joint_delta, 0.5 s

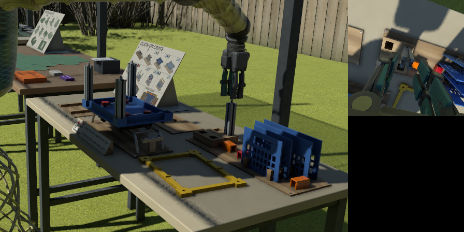R joints 97 35 67 78 -81 -73 37, 886 -222 194, -1 -1 -100, 6 -100 1, 40. Torso joints 717. Base. Camera -112 -1554 562, 48 83 -27, 87 -49 5

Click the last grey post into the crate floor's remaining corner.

R491499496498495515505500 B500500500
